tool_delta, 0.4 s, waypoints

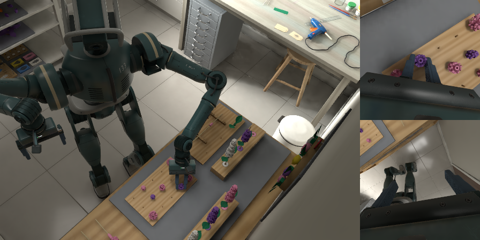R -374 984 553, 0 100 0, -86 0 -52, 110. L 113 1329 584, 3 84 -53, -100 -1 -6, 24. Base. Camera 1369, 7 82 58, 100 -8 0

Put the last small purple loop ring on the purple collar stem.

R500500500 L517489452500500500497 B500500500
